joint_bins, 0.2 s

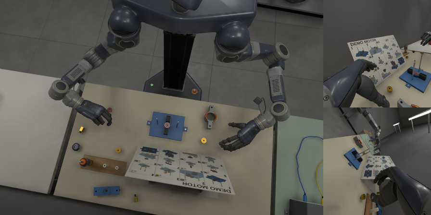R joints 78 44 -52 97 102 -95 -84, 432 -272 1015, 43 33 -84, 1 93 37, 30, tips 15 25 124, 24 69 125, 6 70 125, -10 40 65, -22 39 59. L joints 104 62 -86 104 119 -63 -27, 396 284 1013, 6 -62 -78, -88 33 -33, 96, tips 15 12 123, 21 -106 124, 4 -106 125, -13 -107 122, -28 -104 102. Torso joints 590. Base. Camera 600 30 2010, -27 -5 -96, -17 99 -1

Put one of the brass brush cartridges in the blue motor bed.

125 148 131 102 126 119 124 81 128 127 128 128 130 128 128 129 129 128 128 128 128 128 128 128 128 128 128 128 128 128 255 128 128 128 128 128 128 128 128 128 128 128 128 128 128 128 128 128 128 128
